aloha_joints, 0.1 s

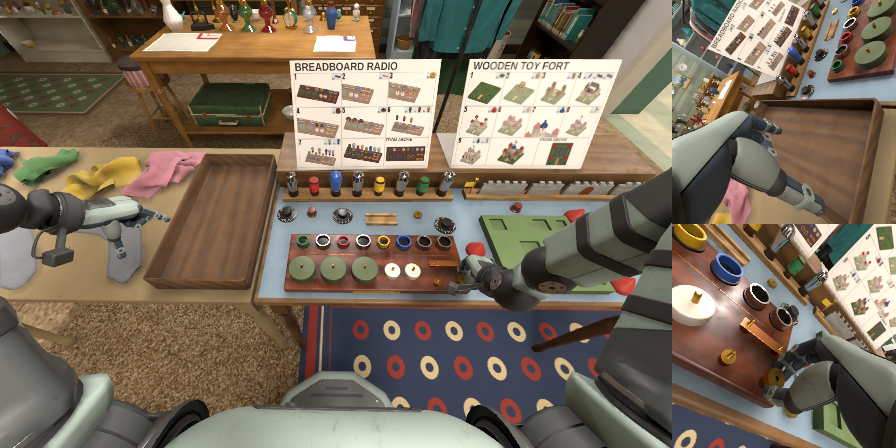R joints 137 24 -11 138 1 42 -12, 392 -307 811, 0 1 -100, 97 -25 0, 17, tips 13 25 104, 20 56 105, 4 54 105, -8 35 47. L joints 150 11 -58 116 -62 -18 -54, 402 386 975, 0 0 -100, -86 50 0, 61, tips 12 11 103, 13 -89 104, 5 -36 62, -9 -34 55. Torso joints 670. Base. Camera 126 1 1396, 59 1 -80, 2 -100 0
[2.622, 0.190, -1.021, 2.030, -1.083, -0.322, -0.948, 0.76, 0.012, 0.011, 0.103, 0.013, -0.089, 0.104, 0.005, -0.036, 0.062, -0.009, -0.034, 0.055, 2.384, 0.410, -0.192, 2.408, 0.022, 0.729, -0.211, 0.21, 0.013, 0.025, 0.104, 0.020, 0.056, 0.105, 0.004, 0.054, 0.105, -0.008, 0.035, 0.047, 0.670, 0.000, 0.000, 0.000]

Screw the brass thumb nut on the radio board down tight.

[2.622, 0.191, -1.022, 2.030, -1.084, -0.322, -0.949, 0.76, 0.012, 0.011, 0.103, 0.013, -0.090, 0.104, 0.005, -0.036, 0.062, -0.009, -0.034, 0.055, 2.313, 0.169, -0.080, 2.415, 0.320, 0.715, 0.446, 0.03, 0.014, 0.042, 0.098, 0.018, 0.044, 0.101, 0.004, 0.046, 0.102, -0.008, 0.036, 0.047, 0.670, 0.000, 0.000, 0.000]
